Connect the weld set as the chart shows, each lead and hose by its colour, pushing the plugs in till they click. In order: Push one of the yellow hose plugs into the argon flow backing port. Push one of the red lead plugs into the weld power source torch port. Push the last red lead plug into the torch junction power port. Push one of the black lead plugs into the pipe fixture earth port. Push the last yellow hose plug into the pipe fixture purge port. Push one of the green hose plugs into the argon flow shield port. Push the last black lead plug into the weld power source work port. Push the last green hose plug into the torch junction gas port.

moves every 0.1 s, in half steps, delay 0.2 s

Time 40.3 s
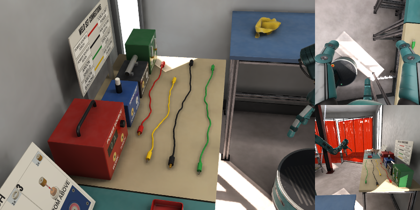C539 R614688445479594474423500564148t500416653i573542653m427542653e655667509

hold
B503500500
B509500500
B519500500
B529500500
B538500501
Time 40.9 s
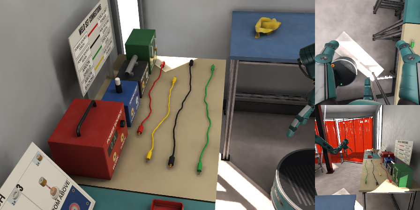C539 R611688445478594474423500564148t500416653i573542653m427542653e652667509

B545500501
B553500501
B560500501
B565500501
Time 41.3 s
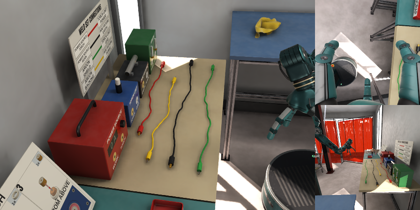C539 R595688444479594474423500563148t500416653i573542653m427542653e639667508

B568500501
B570500501
B572500501
B572500501
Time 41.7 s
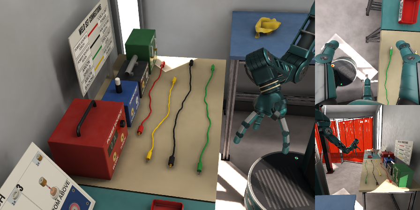C539 R564688440479594474423500563148t500416653i573542653m427542653e606667505

B570500501
B567500501
B563500501
B557500500
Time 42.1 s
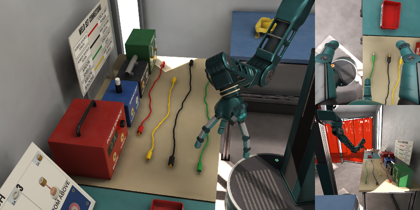C539 R535688437479594474422500563148t500416653i573542653m427542653e576667502

B551500500
B543500500
B535500501
B526500501
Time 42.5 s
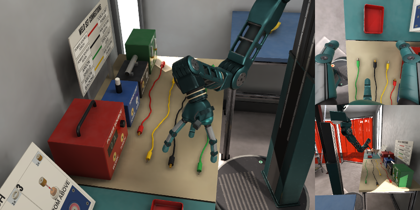C539 R513689435479594474422500563148t500416653i573542653m427542653e554667499

B516500500
B507500500
hold
hold
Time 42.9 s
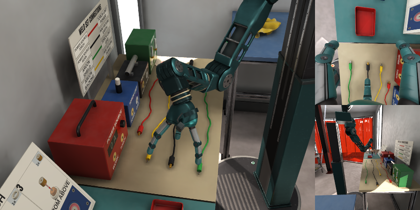C539 R505689434480594474422500563148t500416653i573542653m427542653e547667498

hold
hold
hold
hold
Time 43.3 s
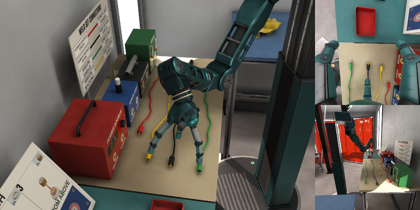C539 R506688434479594474422500563148t500416653i573542653m427542653e547667498

hold
hold
hold
hold
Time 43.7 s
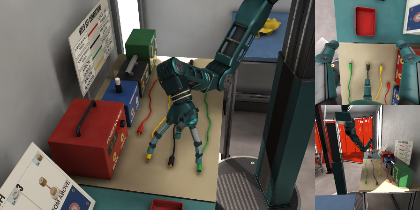C539 R506688434479594474422500563148t500416653i573542653m427542653e547667498

hold
hold
hold
hold
